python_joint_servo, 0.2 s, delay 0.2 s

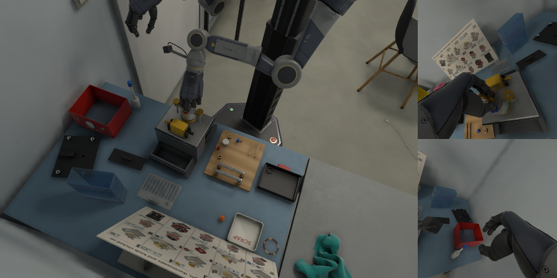R joints 54 13 -49 128 -1 -85 13, 458 -272 411, 25 -7 -97, 93 -25 26, 29, tips 15 24 124, 24 69 126, 7 69 125, -10 40 66, -21 39 60. L joints -11 38 -58 72 -6 -96 92, 484 -36 235, 0 0 -100, -87 -50 0, 10, tips 15 -34 125, 23 -59 126, 7 -60 126, -10 -41 66, -21 -39 59. Torso joints 810. Base. Camera 898 404 1068, -38 -30 -88, -67 74 4
right.servo_j([0.950, 0.222, -0.860, 2.235, -0.019, -1.489, 0.232])
right.gripper.move(0.029)
right.move_thumb(0.015, 0.024, 0.124)
right.move_index(0.024, 0.069, 0.126)
right.move_middle(0.007, 0.069, 0.125)
right.move_ring(-0.010, 0.040, 0.066)
right.move_little(-0.021, 0.039, 0.060)
left.servo_j([-0.183, 0.662, -1.015, 1.254, -0.097, -1.667, 1.598])
left.gripper.move(0.010)
left.move_thumb(0.015, -0.034, 0.125)
left.move_index(0.023, -0.059, 0.126)
left.move_middle(0.007, -0.060, 0.126)
left.move_ring(-0.010, -0.041, 0.066)
left.move_little(-0.021, -0.039, 0.059)
torso.move(0.810)
base.move(0.000, 0.000, 0.000)

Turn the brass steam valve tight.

right.servo_j([0.948, 0.227, -0.860, 2.237, -0.019, -1.495, 0.236])
right.move_thumb(0.015, 0.025, 0.124)
right.move_index(0.024, 0.070, 0.125)
right.move_middle(0.007, 0.069, 0.126)
right.move_ring(-0.010, 0.041, 0.066)
left.servo_j([0.067, 0.586, -1.165, 1.434, -0.056, -1.412, 1.174])
left.gripper.move(0.000)
left.move_thumb(0.015, -0.043, 0.122)
left.move_index(0.023, -0.054, 0.124)
left.move_middle(0.006, -0.054, 0.124)
left.move_ring(-0.010, -0.041, 0.065)
torso.move(0.809)
